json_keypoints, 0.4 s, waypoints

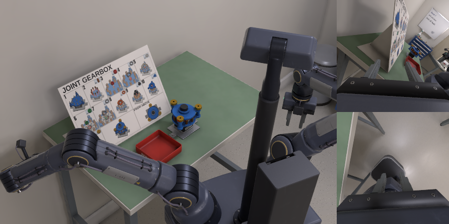R 198 -317 132, 0 1 -100, -65 -76 0, 35. L 415 494 117, 53 -82 -22, -66 -56 50, 66. Base. Camera -775 595 1282, 69 -29 -66, -39 -92 0
{"right": {"points": [198.4, -317.9, 252.0, 216.3, -296.2, 132.1, 180.4, -338.4, 131.9]}, "left": {"points": [351.8, 592.0, 143.2, 386.7, 469.4, 138.1, 443.8, 518.0, 95.0]}, "base": [0.0, 0.0, 0.000]}

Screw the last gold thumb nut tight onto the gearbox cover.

{"done": true}
